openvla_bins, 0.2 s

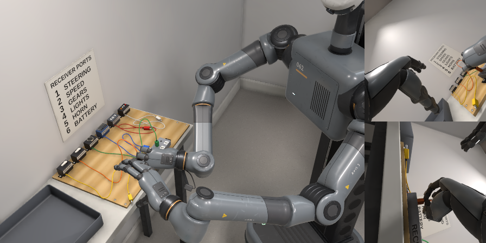R -146 120 1270, -73 -11 67, -66 -10 -74, 0, tips 17 48 106, 25 57 108, 6 45 64, -14 43 56. L -134 171 1043, -73 15 67, 28 96 9, 96, tips 17 13 122, 29 -106 123, 6 -107 125, -18 -107 121. Camera 929, -5 -78 -62

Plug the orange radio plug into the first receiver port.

128 124 124 128 128 128 0 128 128 128 128 128 128 128 128 128 128 128 128 128 128 128 128 128 128 255 128 128 128 128 128 128 128 128 128 128 128 128
